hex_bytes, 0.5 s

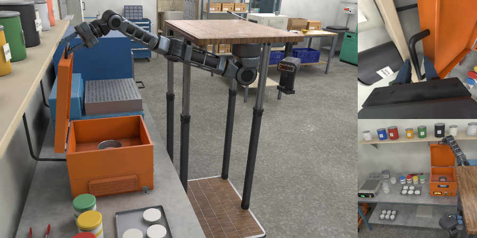R -450 244 1227, -77 43 -46, 43 89 12, 34. Camera 883, 1 41 91, 100 -2 0

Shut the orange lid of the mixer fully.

8038078007F57FD7FBBE3
